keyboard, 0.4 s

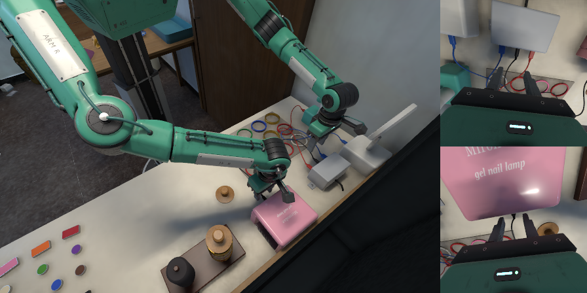R 111 622 303, -1 100 1, -84 0 -54, 40. L 317 579 464, 0 100 0, -83 0 -56, 46. Base. Camera 1479, -4 78 63, 100 5 0

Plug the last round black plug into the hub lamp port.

R> a35 r61 w34 L> a23 r19 w20
